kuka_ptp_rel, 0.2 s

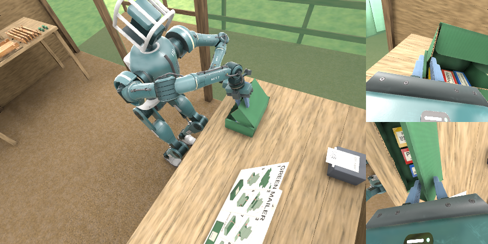R joints 118 2 -115 77 108 -67 -25, 532 43 970, 29 4 -96, 95 6 29, 32. L joints 39 59 -74 136 -32 -77 91, 471 218 916, 99 7 -10, 7 -100 0, 17. Torso joints 317. Base. Camera 755 -574 1744, -44 40 -80, 81 57 -16

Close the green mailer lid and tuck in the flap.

R: PTP_REL {A1 3.67, A2 0.25, A3 -4.43, A4 10.20, A5 -8.17, A6 7.74, A7 11.42}
R: GRIP(35.5)
L: PTP_REL {A1 4.96, A2 8.52, A3 3.44, A4 -0.59, A5 16.70, A6 8.26, A7 -1.25}
L: GRIP(16.2)
